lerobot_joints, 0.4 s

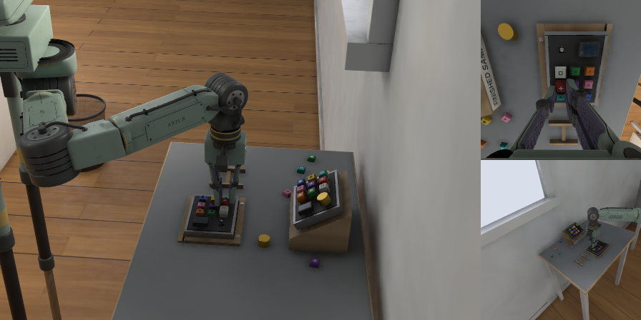R joints 83 96 -80 114 100 -96 -51, 625 -187 855, 0 1 -100, -99 12 0, 17. Torso joints 592. Base. Camera 603 -1417 1694, 4 85 -52, 100 -3 2
{"j1.pos": 82.9, "j2.pos": 96.2, "j3.pos": -80.1, "j4.pos": 114.3, "j5.pos": 100.0, "j6.pos": -96.1, "j7.pos": -50.7, "grip.pos": 14, "t1.pos": 591.8, "forward.pos": 0.0, "left.pos": 0.0, "turn_left.pos": 0.0}

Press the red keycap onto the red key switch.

{"j1.pos": 82.9, "j2.pos": 95.8, "j3.pos": -80.4, "j4.pos": 114.3, "j5.pos": 99.5, "j6.pos": -96.1, "j7.pos": -50.7, "grip.pos": 8, "t1.pos": 591.6, "forward.pos": -0.1, "left.pos": 0.0, "turn_left.pos": 0.0}
